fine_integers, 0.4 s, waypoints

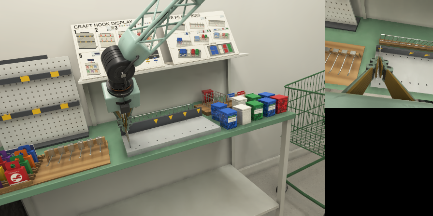R 630 928 102, 58 1 -82, 1 -100 0, 2. Base. Camera -180 981 425, 91 -26 -32, -31 -94 -12
62964,92787,10228,-29912,-103,-9461,232,0,0,0

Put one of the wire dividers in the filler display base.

62981,92773,8852,-29910,-104,-9466,10,12,3,0
